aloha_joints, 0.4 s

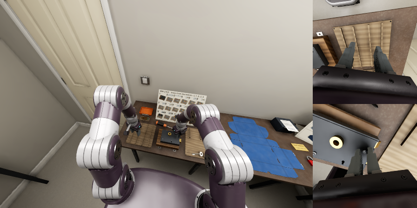R joints -18 40 33 79 0 29 165, 465 -58 982, 0 0 -100, 55 -84 0, 15. L joints 12 16 39 102 2 23 -31, 385 257 1044, 0 -2 -100, 29 96 -2, 46. Torso joints 867. Base. Camera 23 19 1746, 69 15 -70, 22 -98 0
[0.216, 0.285, 0.677, 1.783, 0.039, 0.402, -0.546, 0.49, -0.312, 0.691, 0.575, 1.375, -0.004, 0.499, 2.880, 0.16, 0.867, 0.000, 0.000, 0.000]

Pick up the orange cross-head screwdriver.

[0.158, 0.471, 0.607, 1.588, 0.281, 0.519, -0.244, 0.49, -0.264, 0.610, 0.586, 1.443, -0.006, 0.507, 2.312, 0.16, 0.867, 0.000, 0.000, 0.000]
